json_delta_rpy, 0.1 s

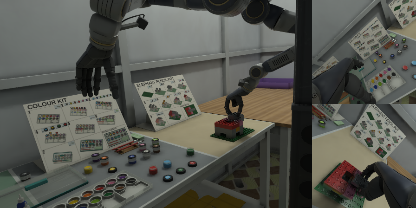R 197 -296 98, 1 1 -100, 96 -28 0, 26, tips 15 27 124, 23 68 125, 6 68 125, -10 43 56, -22 42 51. L 363 399 330, 0 0 -100, -95 30 0, 96, tips 15 12 123, 21 -106 124, 4 -106 125, -13 -107 122, -28 -104 102. Base. Camera -95 856 422, 53 -82 -21, -85 -52 -9

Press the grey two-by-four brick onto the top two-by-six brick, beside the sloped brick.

{"right": {"position": {"x": 0.2, "y": 0.4, "z": -0.8}, "grip": 0.11}}
